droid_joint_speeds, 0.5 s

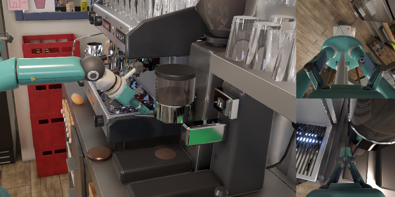R joints 48 -11 85 4 46 -24, 360 -608 1238, 61 -39 -69, -54 -84 0, 0. L joints -56 22 62 -12 112 53, 303 -20 1275, 0 0 -100, 0 -100 0, 96. Torso joints 523. Camera -535 -1051 1680, 84 40 -37, 44 -90 2

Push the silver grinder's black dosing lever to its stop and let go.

[0.09, -0.02, 0.00, 0.10, 0.02, -0.11, 1.00, 0.00, 0.00, 0.00, 0.00, 0.00, 0.00, 0.00, 0.000]
